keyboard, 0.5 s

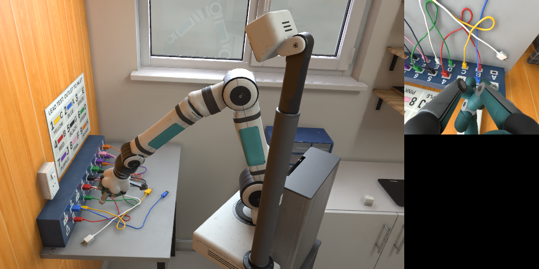R -310 790 938, -45 87 20, -73 -23 -64, 22, tips 0 24 108, -23 9 81, 14 20 147, 4 -8 128, -23 -8 147. Base. Camera 944, 3 48 88, 100 -5 0

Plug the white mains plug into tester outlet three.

> a3 f8 s21 k22 e33 l1 z7
